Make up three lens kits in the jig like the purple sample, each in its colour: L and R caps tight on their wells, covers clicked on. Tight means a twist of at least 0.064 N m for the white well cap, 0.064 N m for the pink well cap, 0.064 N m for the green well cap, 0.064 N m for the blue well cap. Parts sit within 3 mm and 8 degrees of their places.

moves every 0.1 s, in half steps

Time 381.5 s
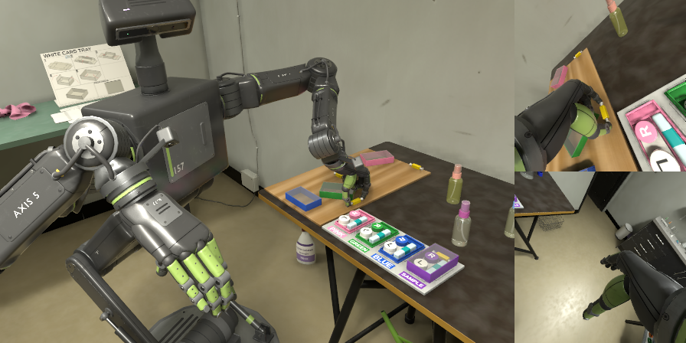C526 R470593358499600501585501448096t515488623i521606624m504606625r487607622l472604602e388586351 L558649499501600499417501444027t515483624i515425625m506456571r490460564l479461557e541574556

Lm500500497r500500497l500500498
L500496500m500500497l500499498
L500490500
L500482500m500500498r500499498
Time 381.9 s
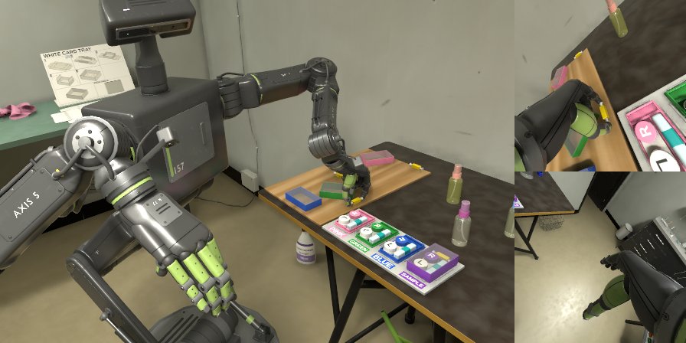C526 R470593358499600501585501448096t515488623i521606624m504606625r487607622l472604602e388586351 L558648499501600499417501444027t515483624i515425625m506456568r490460561l479460555e541573556

L499472501
L500464500
L503460494500506500500
L507460487500514500500
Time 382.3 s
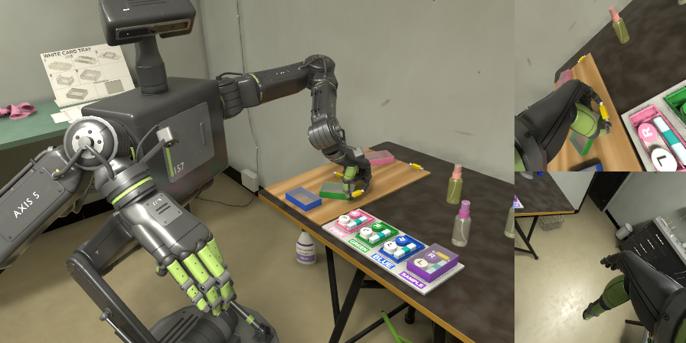C526 R470593358499600501585501448096t515488623i521606624m504606625r487607622l472604602e388586351 L558642498501600499417501445027t515483624i515425625m506456567r490459560l479460554e540571557

L514468466500532500500
L525476440500552500500e506482486
L539488415500574500500e508484483
L546496397500592500500e510486479
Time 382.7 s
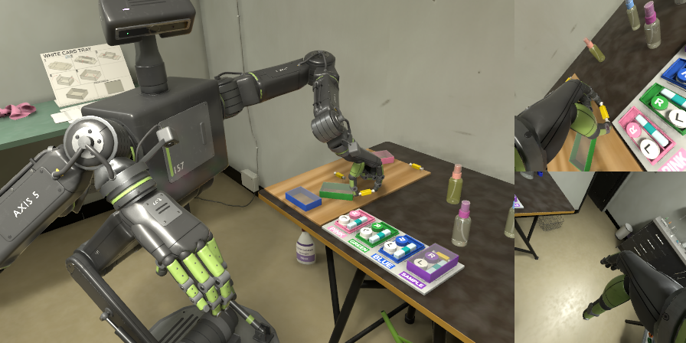C526 R470593358499600501585501448096t515488623i521606624m504606625r487607622l472604602e388586351 L563636486501600499402501480027t515483624i515425625m506456567r490459560l479460554e540568555

L549500391500600500500
L549500388500602500500
L546506394499598501500
L543510399497592500500e518490450
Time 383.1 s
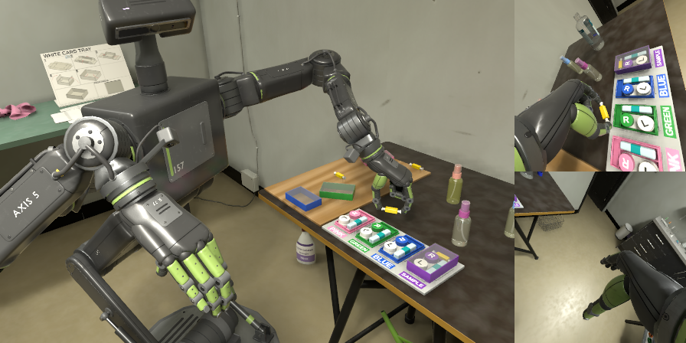C526 R470593358499600501585501448096t515488623i521606624m504606625r487607622l472604602e388585351 L574637463500600501414499551027t515483624i515425625m506456567r490459560l479460554e544567548

L536514418496576499500
L528514438496556499500
L517520463497534500500
L508522483499518499500
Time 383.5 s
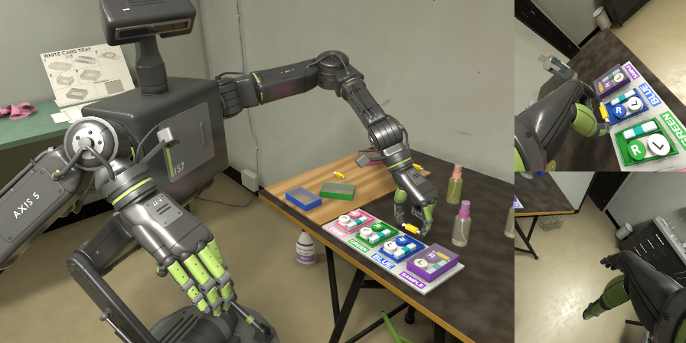C526 R470593358499600501585501448096t515488623i521606624m504606625r487607622l472604602e388586351 L580640448500600500443500582027t515483624i515425625m506456567r490459560l479460554e547566538

L501520496
L500516500
L499512501
hold
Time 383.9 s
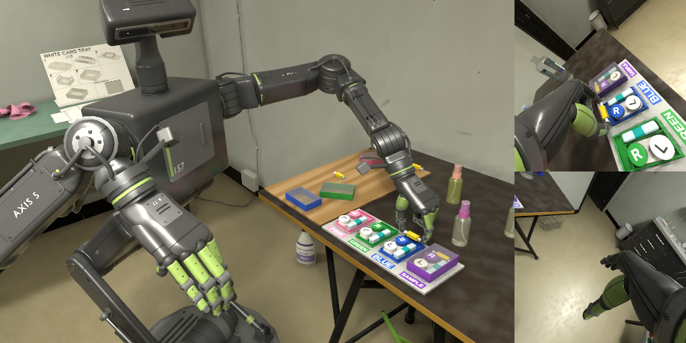C526 R470593358499600501585501448096t515488623i521606624m504606625r487607622l472604602e388586351 L580644448501600500446500584027t515483624i515425625m506456567r490459560l479460554e547568536

L500500503
hold
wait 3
L499502501
L499504501500502500500
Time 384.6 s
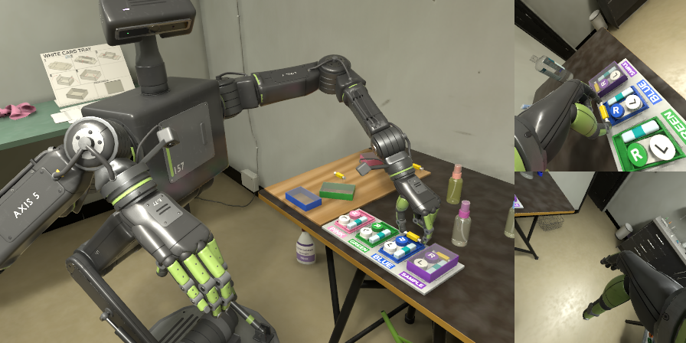C526 R470593358499600501585501448096t515488623i521606624m504606625r487607622l472604602e388586351 L581645448501600500446501584027t515483624i515425625m506456567r490459560l479460554e547569536

L499506501
L499506501t501495500i501504500r500499499
L499504501t500498500i500501500r500499500
Lt500501500i500499500r500501500
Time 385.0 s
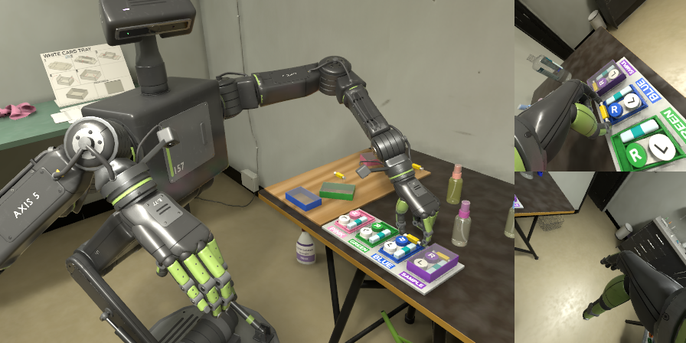C526 R470593358499600501585501448096t515488623i521606624m504606625r487607622l472604602e388586351 L580647448501600500446500584028t515483624i515424625m506456567r491459559l479460554e548570536

Lt500504500i500497500r500501500
Lt500504500i500497500
hold
L499498501i500498500m500500503r500500502l500500502
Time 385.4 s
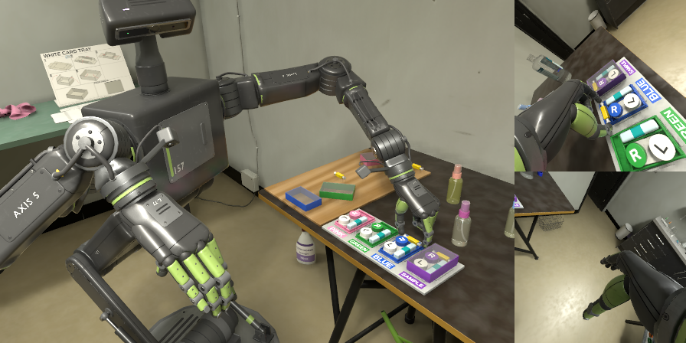C526 R470593358499600501585501448096t515488623i521606624m504606625r487607622l472604602e388586351 L580647448501600500446500584033t515487624i515421625m506456567r491460559l479460554e548570536

Lm500500505r500500504l500500503
Lm500500506
Lr499500504
Lm500500503l500500502
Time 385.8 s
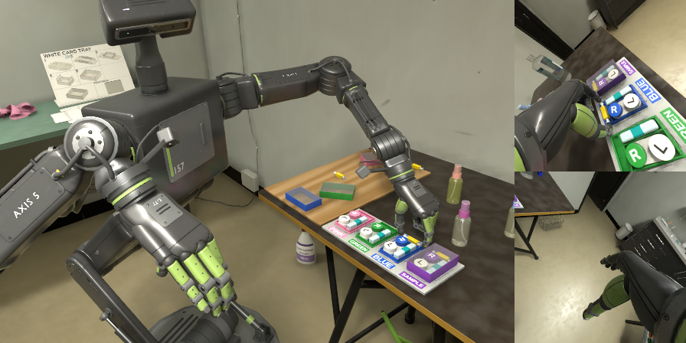C526 R470593358499600501585501448096t515488623i521606624m504606625r487607622l472604602e388586351 L580647448501600500446500584034t515487624i515420625m506456572r491460563l479460557e548570536

hold
Lr500500501
Ll500501501
L499490501
L499482501
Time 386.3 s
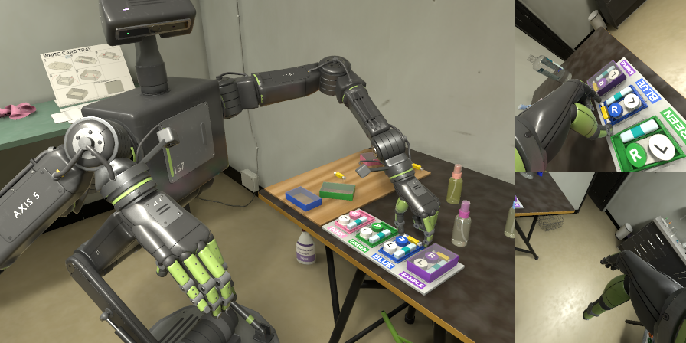C526 R470593358499600501585501448096t515488623i521606624m504606625r487607622l472604602e388586351 L580646448501600500446500584034t515487624i515420625m506456574r490460566l478461559e548569536

L499470501
L499464504t500501500i500498500
L497460508
L493462518e492478523
